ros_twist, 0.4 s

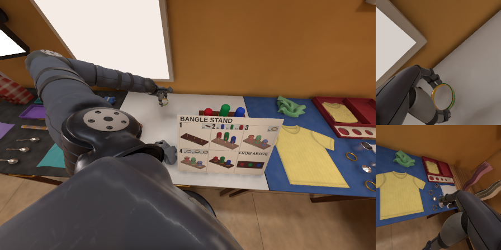R 504 -346 1182, 0 0 -100, 100 0 0, 96, tips 15 -12 123, 21 106 124, 4 106 125, -13 107 122, -28 104 102. L 411 585 857, 0 0 -100, -81 -59 0, 54, tips 14 -11 124, 24 -80 125, 6 -79 125, -10 -43 56, -22 -42 51. Base. Head 45 55. Camera 101 51 1433, 41 40 -82, 71 -71 0

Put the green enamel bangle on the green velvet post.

right_twist: {linear: {x: 0.000, y: 0.000, z: 0.000}, angular: {x: 0.00, y: 0.00, z: 0.00}}
right_gripper: {position: 0.096}
right_thumb: {thumb_x: 0.000, thumb_y: 0.000, thumb_z: 0.000}
right_index: {index_x: 0.000, index_y: 0.000, index_z: 0.000}
right_middle: {middle_x: 0.000, middle_y: 0.000, middle_z: 0.000}
right_ring: {ring_x: 0.000, ring_y: 0.000, ring_z: 0.000}
right_little: {little_x: 0.000, little_y: 0.000, little_z: 0.000}
left_twist: {linear: {x: 0.052, y: -0.113, z: 0.022}, angular: {x: -0.01, y: 0.01, z: -0.21}}
left_gripper: {position: 0.039}
left_thumb: {thumb_x: 0.000, thumb_y: 0.000, thumb_z: 0.000}
left_index: {index_x: 0.000, index_y: 0.000, index_z: 0.000}
left_middle: {middle_x: 0.000, middle_y: 0.000, middle_z: 0.000}
left_ring: {ring_x: 0.000, ring_y: 0.000, ring_z: 0.000}
left_little: {little_x: 0.000, little_y: 0.000, little_z: 0.000}
cmd_vel: {linear: {x: 0.000, y: 0.000}, angular: {z: 0.000}}
head: {pan: 0.00, tilt: 0.00}
